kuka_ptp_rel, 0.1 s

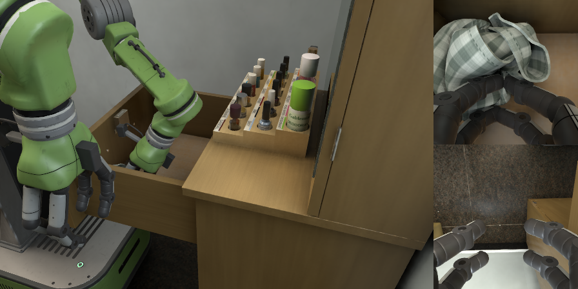R joints 24 -13 61 66 117 151 4, 453 -362 212, 0 0 -100, 0 100 0, 37, tips 19 -27 147, 18 27 147, -18 26 147, -18 -27 146. L joints -34 18 20 39 60 -116 -20, 361 -102 22, -45 -15 -88, -4 99 -15, 0, tips 18 4 147, 18 -9 147, -18 -10 147, -18 -3 142. Torso joints 621. Base. Camera 725 -612 564, -24 78 -57, 95 30 1

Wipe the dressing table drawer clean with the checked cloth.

R: PTP_REL {A1 0.02, A2 -0.26, A3 0.18, A4 0.17, A5 -0.06, A6 0.08, A7 -0.08}
R: GRIP(37.5)
L: PTP_REL {A1 0.07, A2 -5.25, A3 5.64, A4 4.04, A5 1.45, A6 -3.86, A7 3.66}
